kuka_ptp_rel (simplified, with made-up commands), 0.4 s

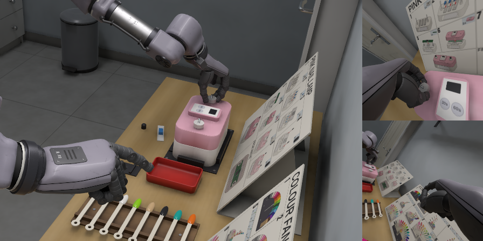R joints -34 23 127 66 -38 -53, 329 -200 293, 35 33 -88, 64 60 48, 0, tips 32 78 95, 26 110 122, 5 41 64, -11 37 59, -27 36 54. L joints -18 17 81 -20 -43 68, 328 458 115, -1 -1 -100, -68 -73 1, 18, tips 15 -31 123, 22 -65 125, 5 -64 124, -12 -43 56, -28 -40 51. Torso joints 700. Base. Camera 537 -690 759, -20 82 -53, 95 30 10

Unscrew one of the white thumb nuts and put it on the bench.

L: PTP_REL {A1 12.16, A2 -5.64, A3 -9.16, A4 -5.14, A5 -28.61, A6 34.30}
L: GRIP(3.3)
